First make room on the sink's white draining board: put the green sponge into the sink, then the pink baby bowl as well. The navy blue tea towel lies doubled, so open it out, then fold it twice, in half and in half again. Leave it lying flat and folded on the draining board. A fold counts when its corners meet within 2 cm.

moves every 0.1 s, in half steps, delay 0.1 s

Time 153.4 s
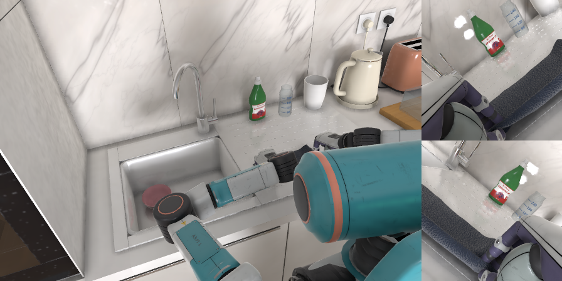C537 R581678452485597522460474588005t516537622i524557622m506557623r492530570l483531561e673625387 L537679437500596526523526406005t516463622i524443622m507443623r492471570l483469562e468649370

R500502502500500502500i500507501m500507500r500501503 Li500493501m499492500r500500505l500500503
Rr500501503l500500502 Li500498500r500499503l500500502
Rr500501503l500500502 Lt500501500r500498503l500499506
Rl500501502 Ll500499505
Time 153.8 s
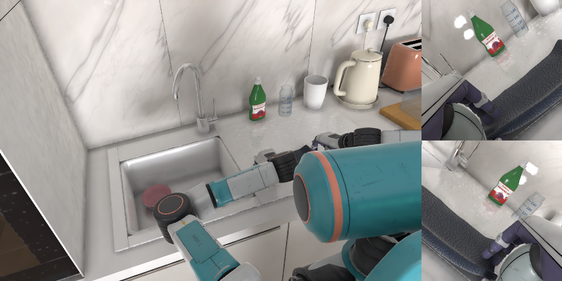C537 R580678452485596522461474588024t515528622i524567623m506567623r491531575l482531566e673625386 L537678438500596526523526406024t515472622i524433623m506433623r492470576l482469566e467649370

Rr500500502l500501502 Ll500499502
R502500502m500501500l500501504 L502498502i500499500l500499501
R502482500 L502480500
R504460502i500501500l500500502e500478496 L500460500500502502500t500501500i500499500m500499500e492490497
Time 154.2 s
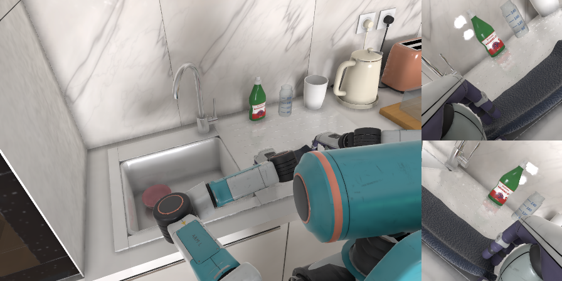C537 R580678452485596522461474588024t515528622i524567623m506567623r491531578l482532569e673625386 L537677438500596526523526406025t515472622i524433623m506432623r492469578l482468570e468649370

R513446511498494498500t500499500l500500501 L486448503498506502500l500500501e479466492
R522448524496486496500 L469450506494512502500i500499500
R535468541495478492500m500501500 L449466512492522501500
R544486554493472489500 L432486517488530503500t500501500
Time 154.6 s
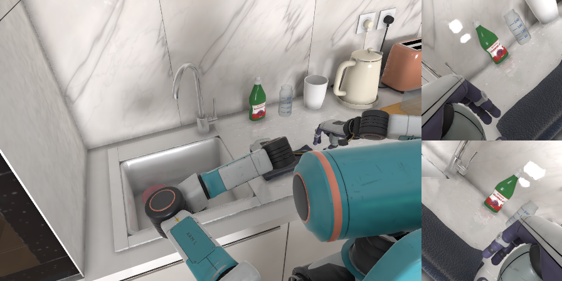C537 R584667455486597519454477586026t514527622i524568623m506568623r491531578l482532570e674621384 L532667438500597524516524404026t515473622i524432623m506432623r492469578l482468570e464643369

R547496562493468489500i500501500 L420496520486532505500
R551500566493468489500 L422500522488532503500i500499500m500499500
R553500565493468489500t501499500m500501500 L424500520488532503500
R551498562493466489500 L422498520488532503500t500501500e461484459
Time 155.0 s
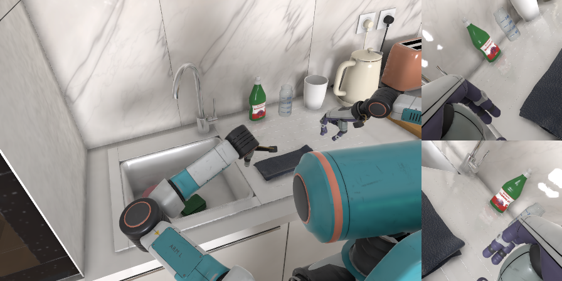C537 R595665468490599510434486574027t514527622i524569623m506569623r491531578l482532570e673620386 L515665441502599514492514401028t515474622i524431623m506431623r492469578l482468570e452640359

R549500562493466489500i500501500 L420498522490532503500e469482465
R547500562493468489500 L422500520490532505500
R543500558495472492500t500499500 L430500516490530505500
R536502551497476492500 L441500513490526503500
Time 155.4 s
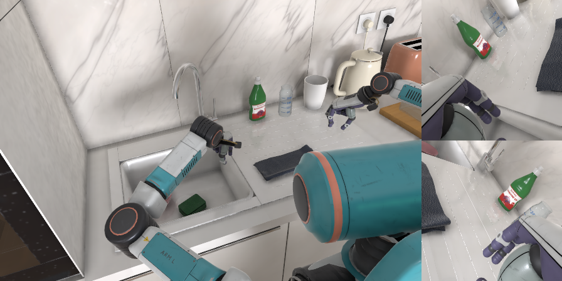C537 R605664480496600503417495555028t515526622i524570623m506570623r491531578l482532570e664620394 L498664444502600505468506405029t514474622i524431623m506431623r492469578l482468570e447637353

R529502538496482494500 L455502510492518501500
R522502528496486496500 L471500508496512502500
L488502505498506502500
R506504506 L498502504
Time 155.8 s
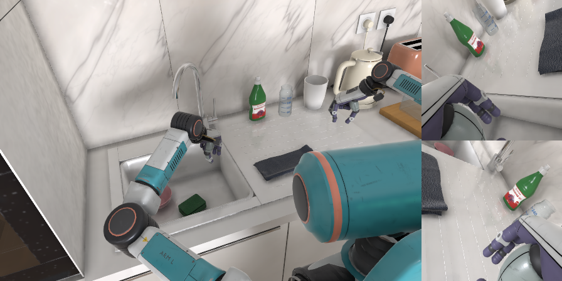C537 R610664487500600500410500544029t515525622i524570623m506570623r491531578l482532570e654620402 L489664446501600501456501410029t514474622i524431623m506431623r492469578l482468570e446636353

hold
hold
hold
R502504506
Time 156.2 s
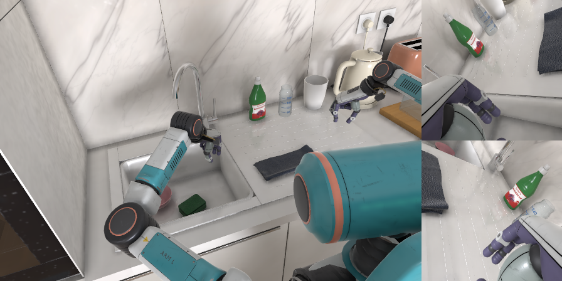C537 R611663487500600500410500544029t515525622i524570623m506570623r491531578l482532570e654620402 L489664446501600500456501410029t514474622i524431623m506431623r492469578l482468570e447636353

R500504506 L498504504
L496506504
hold
L500504504
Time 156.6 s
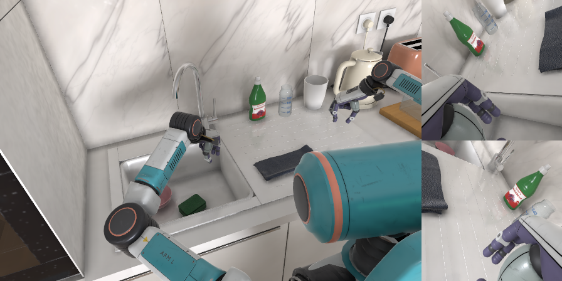C537 R611664487500600500410500544029t515525622i524570623m506570623r491531578l482532570e654620402 L488664446501600500456501410029t514474622i524431623m506431623r492469578l482468570e446637353

L504502504
hold
L502502502
hold
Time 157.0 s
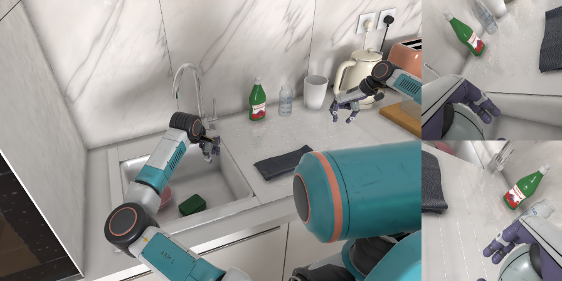C537 R611664487500600500410500544029t515525622i524570623m506570623r491531578l482532570e654620402 L488664446501600500456501410029t514474622i524431623m506431623r492469578l482468570e447637353

hold
hold
hold
hold
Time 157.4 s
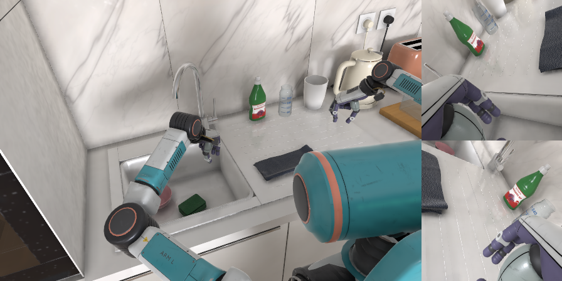C537 R611664487500600500410500544029t515525622i524570623m506570623r491531578l482532570e654620402 L488664446501600500456501410029t514474622i524431623m506431623r492469578l482468570e446637353

hold
hold
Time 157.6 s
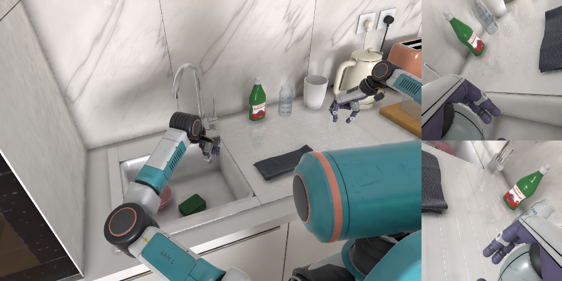C537 R611664487500600500410500544029t515525622i524570623m506570623r491531578l482532570e654620402 L488664446501600500456501410029t514474622i524431623m506431623r492469578l482468570e446637353

hold
hold
hold
hold
hold
hold
hold
hold
hold
hold
hold
hold
hold
hold
hold
hold
hold
hold
hold
hold
hold
hold
hold
R502502502 L502502502
hold
L502504506
L502502504
hold
L502502504
hold
L502502502
L500502500
hold
hold
hold
hold
hold
hold
hold
hold
R500504506 L500504504
R498504506
Re498490500 L500502502
hold
hold
hold
hold
hold
hold
hold
hold
R504504502
hold
hold
hold
hold
hold
hold
hold
hold
hold
hold
hold
hold
hold
hold
hold
hold
hold
hold
hold
R502502502 L502502502
hold
hold
hold
hold
R504504504
L502502504
R502504504
hold
hold
hold
hold
hold
hold
hold
hold
R502502502
hold
R500504506 L500504504
R498504506
L500502502
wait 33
R504502500 L502502502
hold
L505504506
hold
hold
R502504504
hold
hold
L500502502
done
